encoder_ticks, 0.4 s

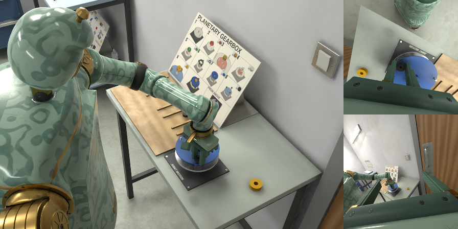R joints 21 60 22 107 -73 87 -64, 413 -331 1319, 39 92 -7, 92 -39 -6, 110. L joints 42 41 -53 110 98 -124 135, 403 211 912, -1 0 -100, -61 79 0, 24. Torso joints 397. Base. Camera 256 -589 1867, 5 73 -69, 100 -7 0
2284,2727,2303,3265,1221,3035,1324,110,2524,2511,1450,3304,3162,633,3581,24,397,0,0,2048

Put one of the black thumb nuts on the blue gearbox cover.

2285,2727,2302,3264,1221,3035,1323,110,2506,2494,1476,3301,3163,598,3038,12,396,0,0,2048
